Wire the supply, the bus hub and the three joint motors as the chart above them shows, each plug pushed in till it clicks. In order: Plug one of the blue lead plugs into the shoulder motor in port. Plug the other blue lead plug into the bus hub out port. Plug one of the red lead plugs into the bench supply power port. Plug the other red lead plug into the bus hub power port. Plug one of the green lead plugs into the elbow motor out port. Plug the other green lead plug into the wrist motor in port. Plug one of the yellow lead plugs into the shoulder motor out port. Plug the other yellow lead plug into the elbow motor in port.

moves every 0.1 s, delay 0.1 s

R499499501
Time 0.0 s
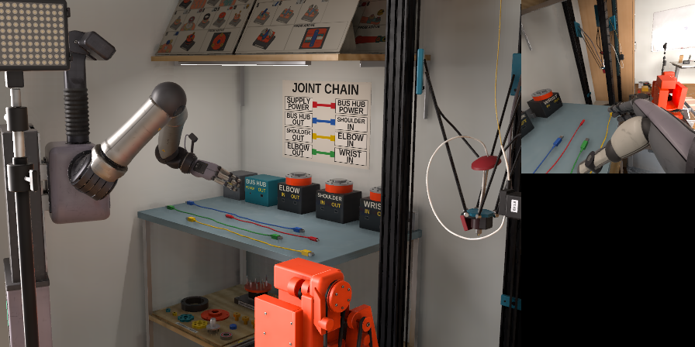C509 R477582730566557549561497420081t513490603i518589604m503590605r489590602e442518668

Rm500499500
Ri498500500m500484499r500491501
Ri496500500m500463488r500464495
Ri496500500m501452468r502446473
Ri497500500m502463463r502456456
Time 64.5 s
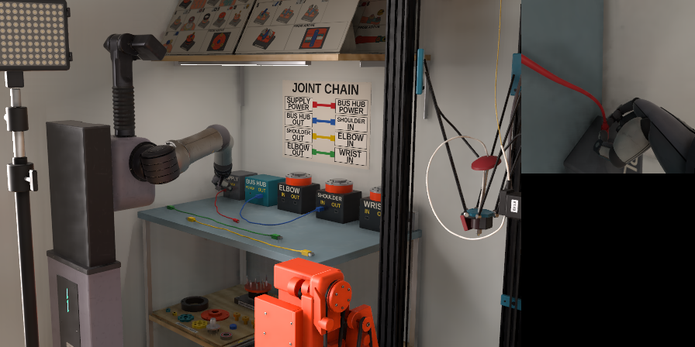C509 R468620882547573550427500568002t516528591i516548592m506538553r492536547e465557778

R509499506
R510499505
R511499505
R510499505
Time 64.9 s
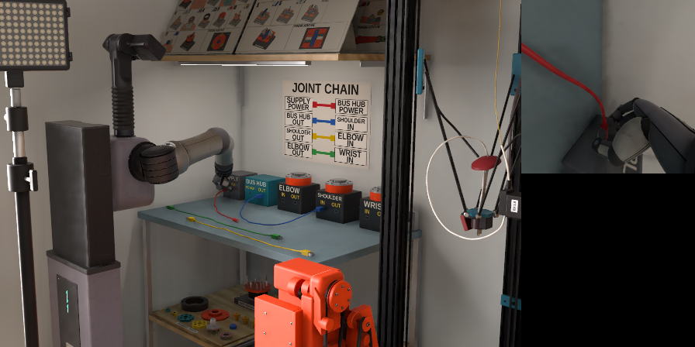C509 R468620883547573550427500568002t518528590i516548591m506538553r492536547e465559778

R510499505
R508500505
R507500504
R508500504
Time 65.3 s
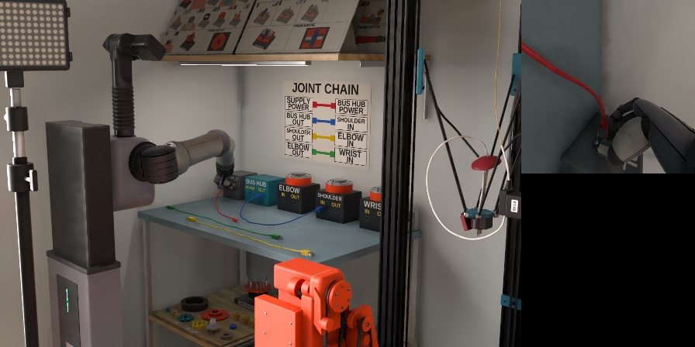C509 R469620884547573550427500568002t518528590i516548591m506538553r492536547e465561778

R508500505
hold
hold
hold
R505500502
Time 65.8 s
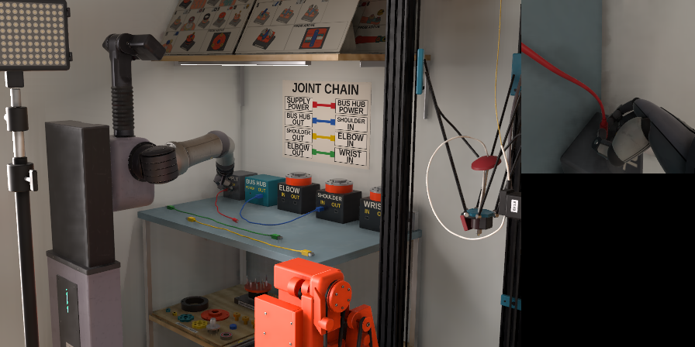C509 R469620884547573550427500568002t519528590i516548591m506538553r492536547e465561779

R502500500
R500501499
R498501498
R498501497
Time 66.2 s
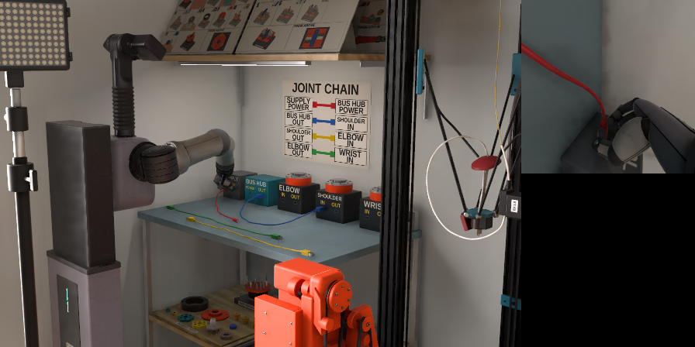C509 R469620884547573550427500569002t518528591i516548591m506538553r492536547e465559778

R498501498
hold
hold
Rt500513493i503488493
R499501499t500500499i500499500
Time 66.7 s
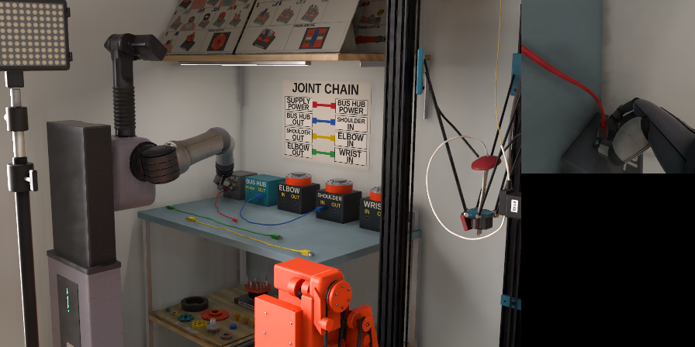C509 R469620883547573550427500569002t518529591i515548592m506538553r492536547e465558778

Rt500498500i500501500
Rt500497500i500503500
R500500500t501496500i500504499
Rt499493501i499508500m500499502r500499502
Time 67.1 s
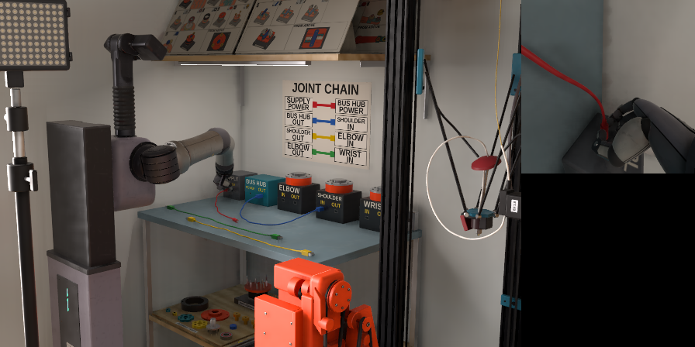C509 R469621883547573550427500569006t518526591i515550592m506538553r492536547e465559778

Rt498496500i499506500m500499505r500498505
Rt497498500m500498506r500498506
Rm500499506r500499505
R498497498499500500500t498499500i500502500r500500504
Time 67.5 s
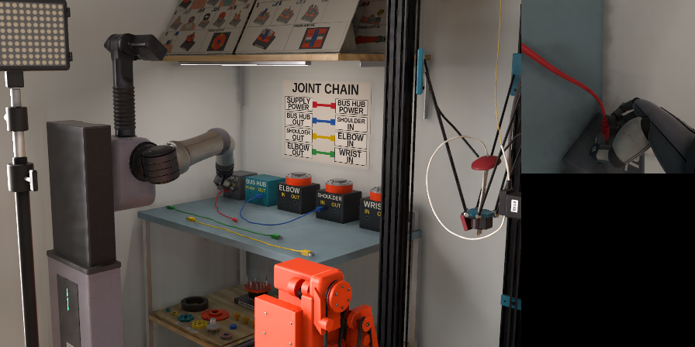C509 R469621883547573550427500569012t516522591i514556592m506536558r492534552e465559778

R491490491498498500500m499500503
R485483481495496500500r500500502
R484477467489492501500
R487476455482487502500
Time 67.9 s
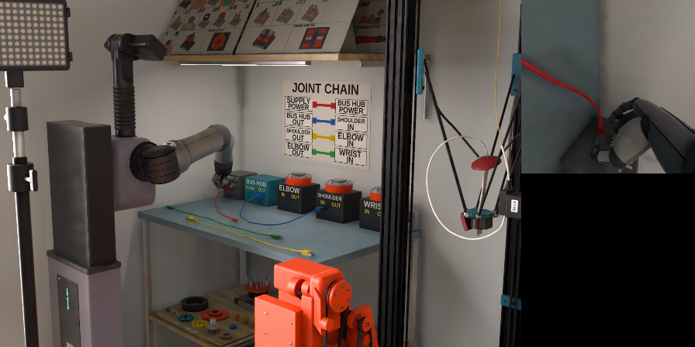C509 R466617880546575548425503566014t514521591i514558592m505536562r492534555e467551775

R494479449478483502500
R501484447476480503500
R505489448475480503500
R507491449474479503500
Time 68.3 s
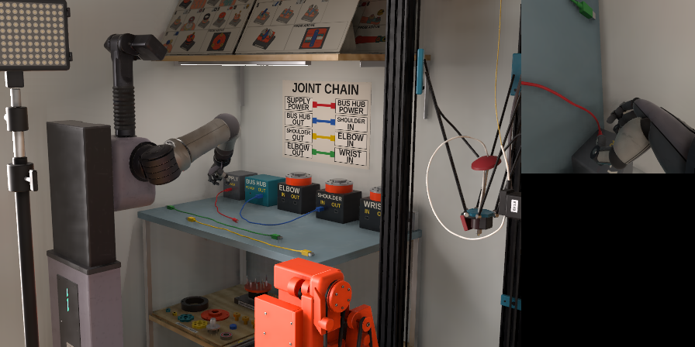C509 R464611862536586536414516548014t514521591i514558592m505536562r492534555e476546766

R507493450473479503500
R507495450473479503500
R507498451474480503500
R507500451474480503500e504508499
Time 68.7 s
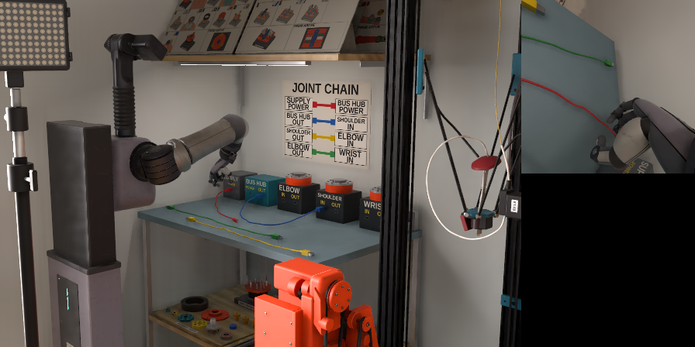C509 R467609844527595515405523520014t514521591i514558592m505536562r492534555e478547763

R507502452474480503500e502509503
R507504452473480503500
R506506453473480502500
R505507453473480502500
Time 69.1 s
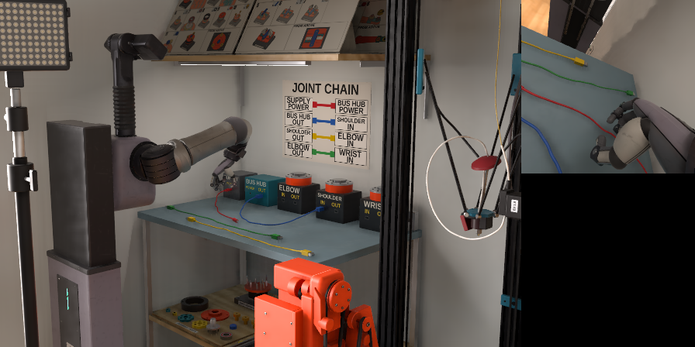C509 R469610827523597492403522489014t514521591i514558592m505536562r492534555e479549764

R505509454474480502500
R506510454474480503500
R505509458476482503500e497506505
R504508463479484502500
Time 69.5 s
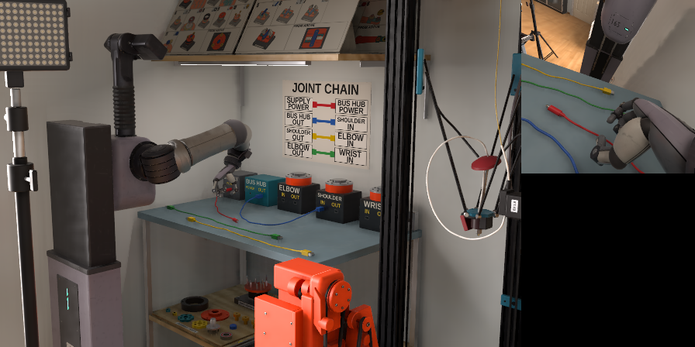C509 R472614808525591466409510459014t514521591i514558592m505536562r492534555e479552765

R503507471483487501500
R502505478487490501500
R501503486492494501500
hold
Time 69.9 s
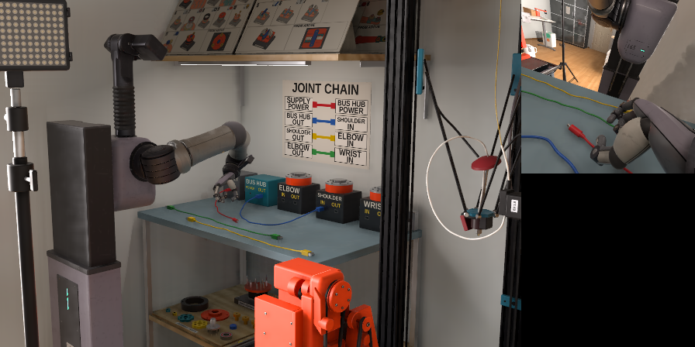C509 R473616800529585455415501447014t514521591i514558592m505536562r492534555e478553766

hold
hold
hold
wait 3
R501506496500502499500
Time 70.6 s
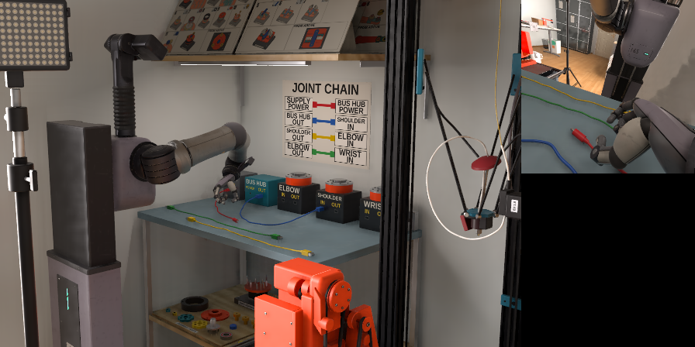C509 R473616799529584454416500446014t514521591i514558592m505536562r492534555e478553766

R504512492500504499500
R508518487500506500500
R509520486500506500500
R509521486500506500500
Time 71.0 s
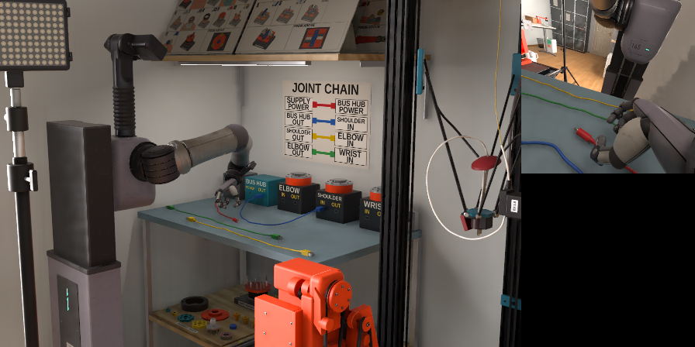C509 R476622795527584452413500451014t514521591i514558592m505536562r492534555e481555764

R507520487500505500500
R505517490
R504514492500502499500
R503511494
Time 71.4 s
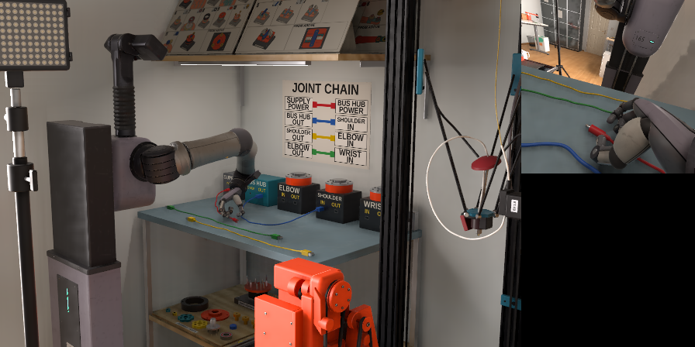C509 R478628791525584451411500455014t514521591i514558592m505536562r492534555e483558761

R501508496
R500504498
hold
hold
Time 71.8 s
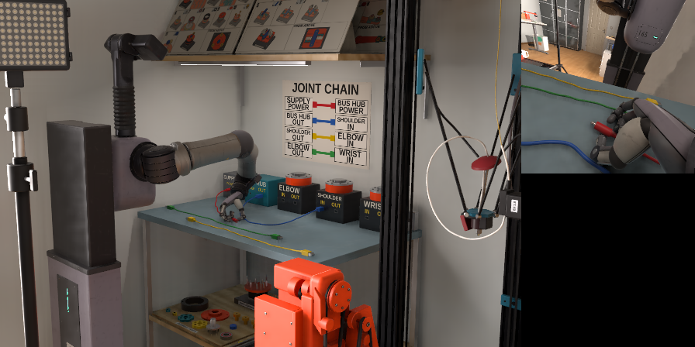C509 R479630790525584451411501455014t514521591i514558592m505536562r492534555e484559761

Rt500505500i500495500
R499500500
R499501500i500495500
Ri501495500
Ri501495500
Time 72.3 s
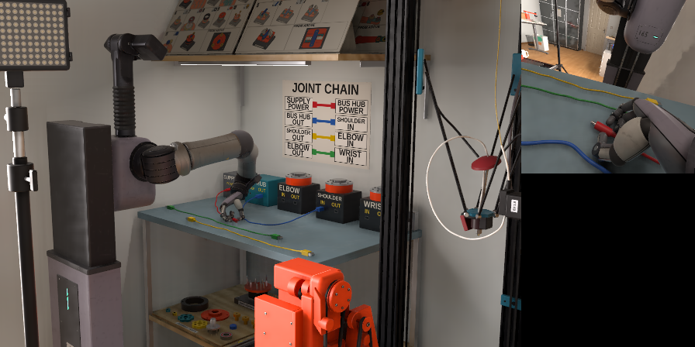C509 R479630790525584451411501455007t515525591i515553592m505536562r492534555e484559761

Rt500502500i501495500
Rt500503500i501495500
Ri500495500
R499500499t500499499i500499499
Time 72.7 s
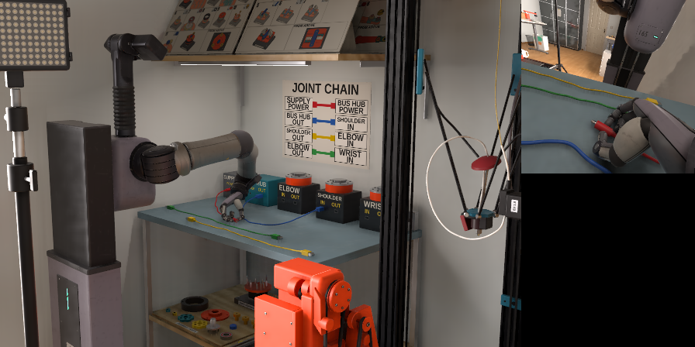C509 R479630790525584451411501455003t515527591i516548593m505536562r492534555e484559761

Rt500503498i500496497m500501499r500500499
Rt500507496i501493495m501500498r500500497
Rm501500497
R499498500t500504498i501496498
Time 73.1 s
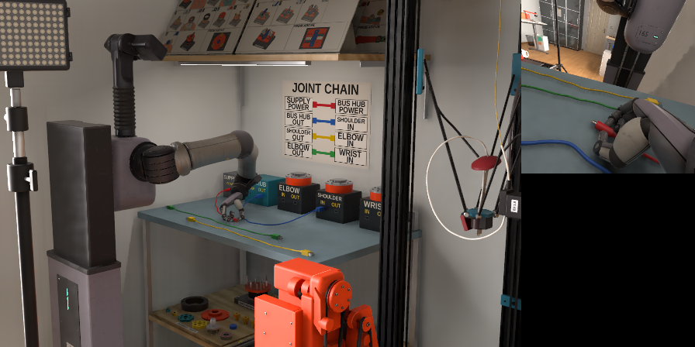C509 R479630790525584451411501455002t515527590i516547591m506536560r492534553e484559761

R499490500501499500500t500502499i500498499m500500497r500500498
R499481501501496500500r500500498
R498472507503490500500m500500497r500500498
R497468514506484500500t501504499i501496499r500500498
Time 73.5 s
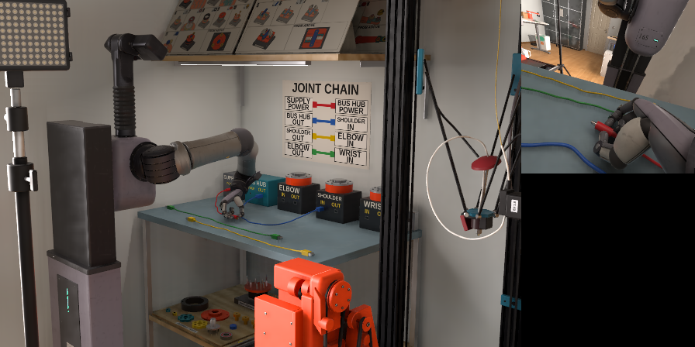C509 R479625791527584454413501451003t514527590i515547591m506536557r492534551e484556760

R495471522508478499500
R495477528509474499500m500500498r500501498
R495483532510472498500
R495486534511471498500
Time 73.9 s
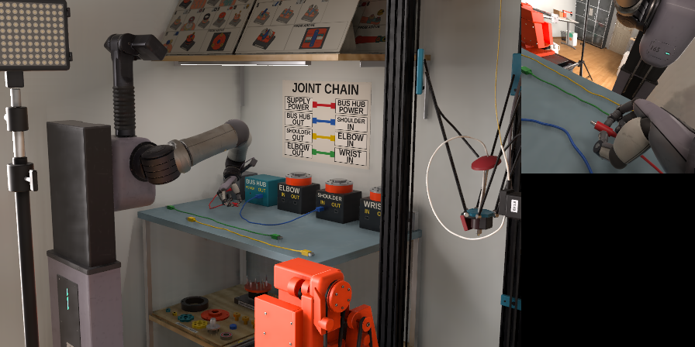C509 R478617800539588473430508429002t515527590i516547592m506536555r492535549e479550764

R496488535511470498500t500504499i500495498m500501499r500501499
R496490534511470499500
R496492535511470499500
R496494535511470499500
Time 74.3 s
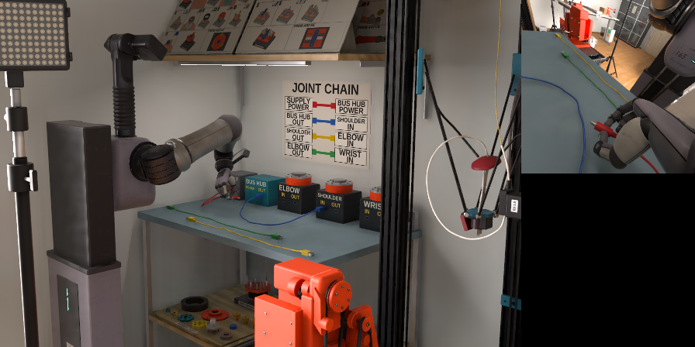C509 R477613814545589500460520411003t514527590i515547592m506537554r492536548e474546768

R496497536511470498500
R497500536511470498500
R497502536511470498500t501505498i501495497
R497504537511471499500t501506497i501494496
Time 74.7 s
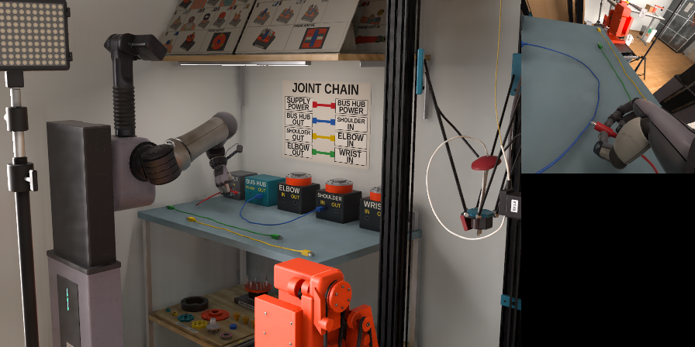C509 R476613827542587527494532406003t514527590i515547592m506537554r492536548e470545770

R497507537511471499500t501507497i501493496m500501499r500500499
R498509538511471499500t501508497
R501511538511471499500t502509496i502492495
R504511537511471499500t502510496i502491495
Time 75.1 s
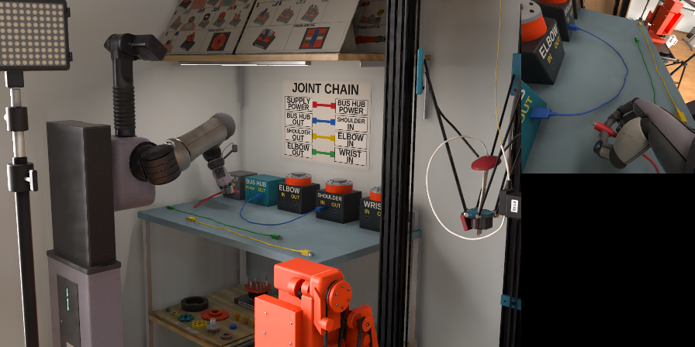C509 R475616841529581551527544414002t515527590i516546592m506538553r492536547e469547772

R509511534510474499500
R514510530508478499500i500491494
R517510525506483499500
R517508519505487499500
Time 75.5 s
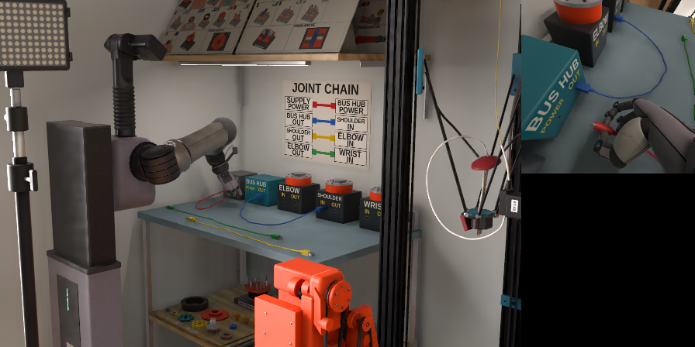C509 R479620853513576564550551430002t514528590i520546591m506538553r492536547e470551773

R512505512
Rt503508496i497492495
R501500501501499500500t503505498i496495497
Rt503504499i495496498
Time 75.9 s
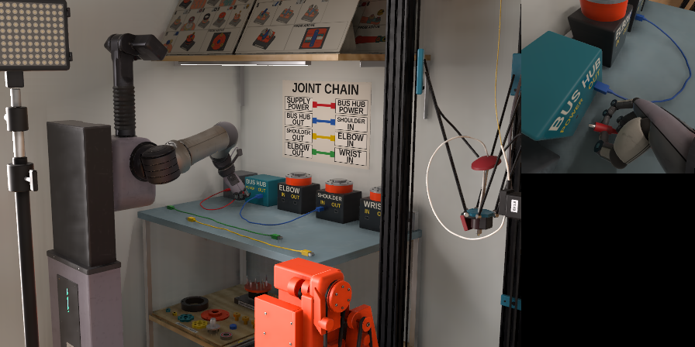C509 R482621856509574567554553435002t515527590i520546592m506538553r492536547e471553773

hold
hold
Rt501505498i500496498m500499501
hold
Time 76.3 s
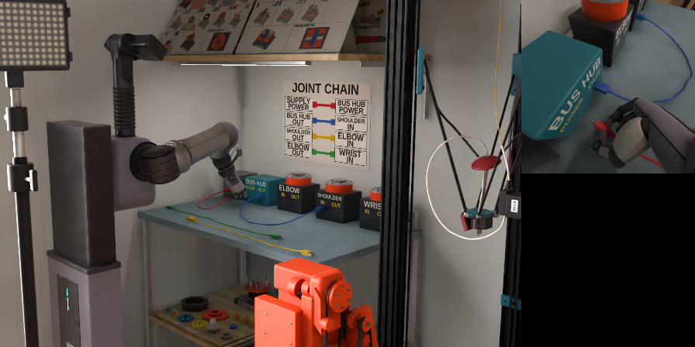C509 R482621856509574567554553435003t516527591i515546592m506538553r492536547e471553773

Rt501507497i501495497
hold
Rm500501499
Rt500506497
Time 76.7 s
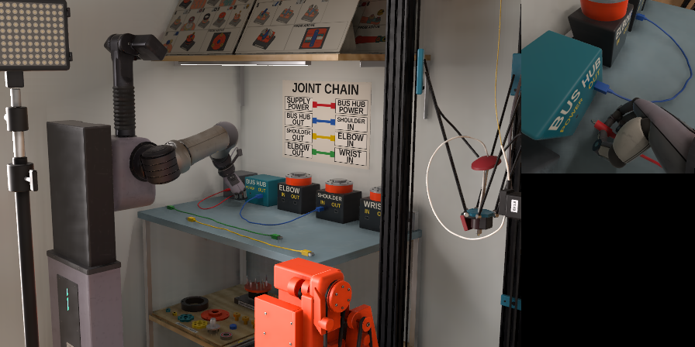C509 R482621856509574567554553435002t516527590i515547592m506537553r492536547e471553773

hold
hold
hold
R504500505500495500500
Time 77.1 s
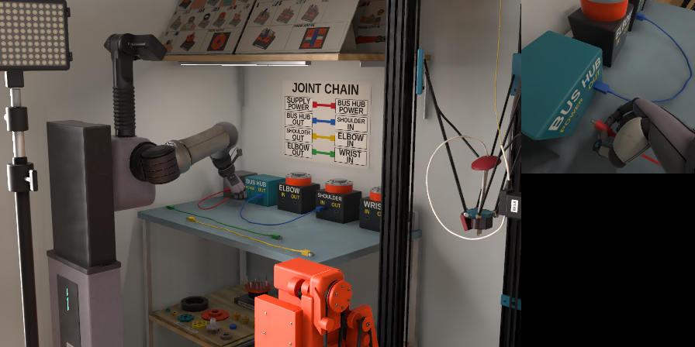C509 R482621856509574567554553435003t516527590i515547592m506538553r492536547e471553773

R508500510500490500500
R509500511500490500500
R508500508
R506500506
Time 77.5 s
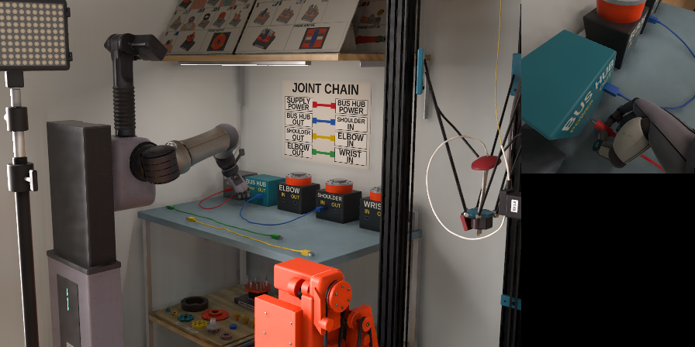C509 R484622860502574568560553440003t516527590i515547592m506538553r492536547e472556773

R504499505
R503499504
R503499503
R502499502
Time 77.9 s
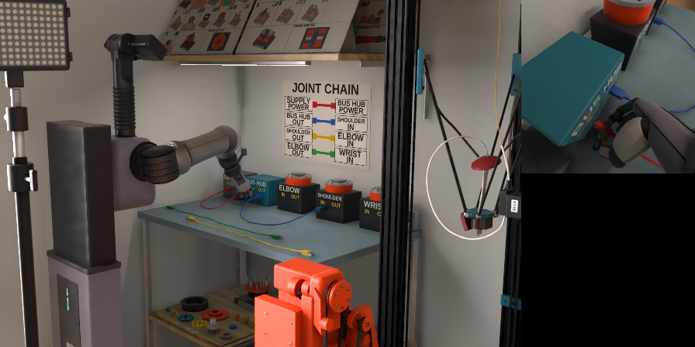C509 R486622861502574568561553441002t516528590i515547592m506538553r492536547e471557774

Rt500506498i501493496
Rt501507497i502491495
Rt501509496i502490494
Rt501510496i502489494
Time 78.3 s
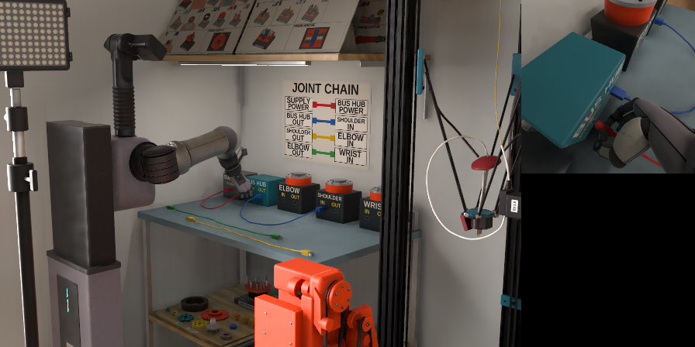C509 R486622861502574568561553441002t516528590i517547592m506538553r492536547e471557774

Rt501511495i501488492
Rt501512494i501486491
hold
R501499502t502518490i503482486
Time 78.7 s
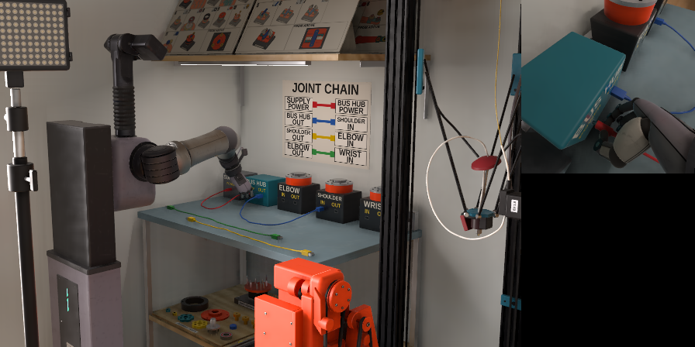C509 R486622861502574568560553441002t515528590i516547592m506538553r492536547e471557774

R503499503t503521488i504480484
R504498505t503522487i505479483
R506498506
R507498507t504521487
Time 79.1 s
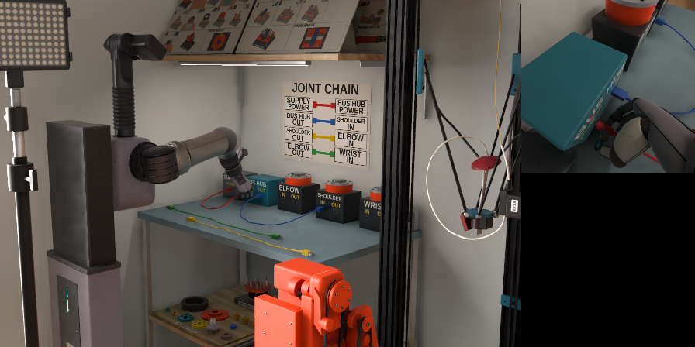C509 R487622862502574567560553441001t514529590i515547591m506538553r492536547e470558775

R507498507
R507497507
R507498507
R506498506
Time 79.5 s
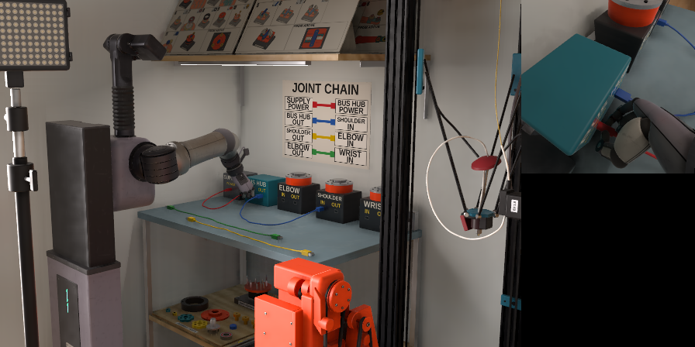C509 R488622863501574567560553440000t513530590i515547592m506538553r492536547e469559776

hold
R506498505
R507498506
hold
hold
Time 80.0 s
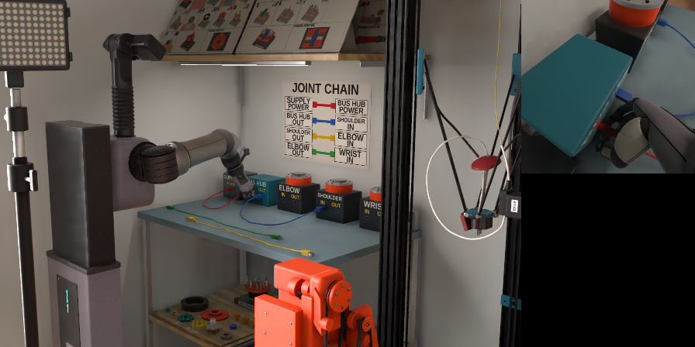C509 R488622863502574567560553440000t512530589i515547592m506538553r492536547e469560776

hold
R504498503
R501498500
R498498499
R497499498
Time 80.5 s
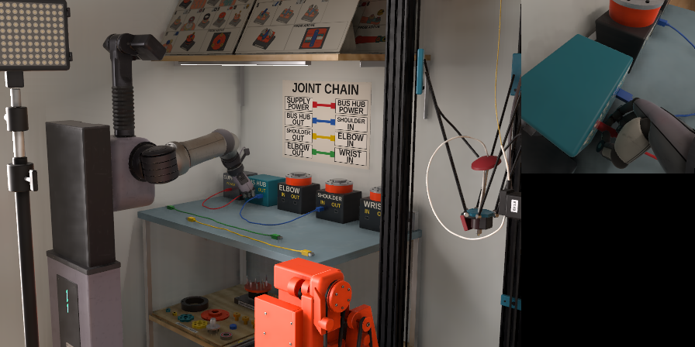C509 R488622863502574568560553441000t512530589i515547592m506538553r492536547e470559775

R497499498
hold
Rt504520487i505480485
Rt503516491i504483489m500500499r499501499
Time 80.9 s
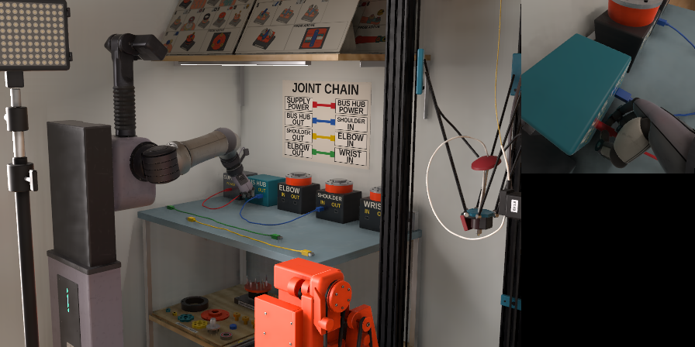C509 R488622863502574568561553441000t514529590i516547592m506538553r492536547e470558775

Rt502511494i503487492
Rt502512494
Rt501506497i502493496
R499498500t500501500i500499500m500500501r501499501
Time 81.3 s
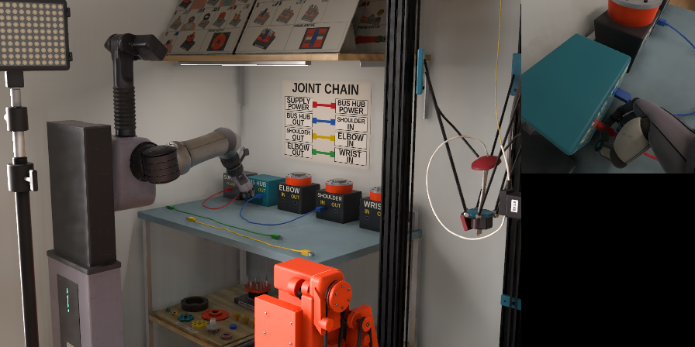C509 R488622863502574568561553441001t514529590i515547592m506538552r491537546e470558775

Rt500499500i500501500
R499499501t500498500i499502500
Rt500497500i499503499
Rt500493500i499508499m500499502r500499502
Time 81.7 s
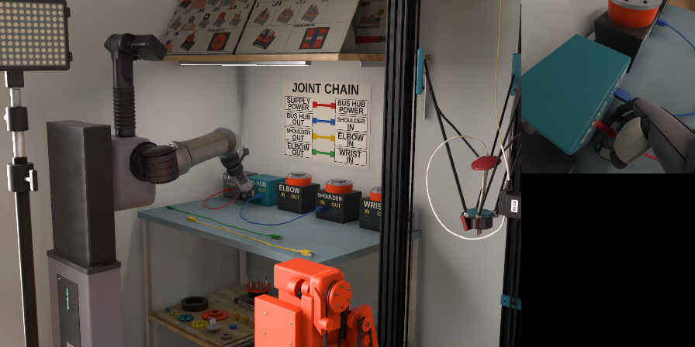C509 R488621863502574568561553441005t513527590i515550593m506538553r492536547e470559775

Rt500494500i499508499m500499505r500499504
Rt501498500i500505499r500499504
R499498498i500501500m500500505r500499505
R497492491m499500505r500499505
